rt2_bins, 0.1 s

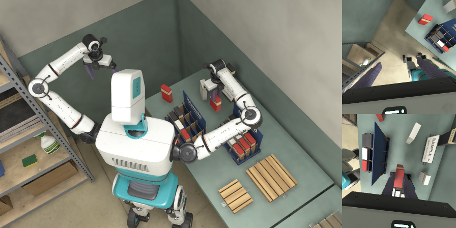R 456 -288 246, 1 1 -100, 71 -71 0, 27. L 347 269 412, 0 0 -100, 0 -100 0, 128. Base. Camera -558 -428 1716, 50 20 -84, 25 -96 -8

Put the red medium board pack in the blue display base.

0 117 137 141 128 128 127 252 128 128 128 128 128 128 0 128 128 128
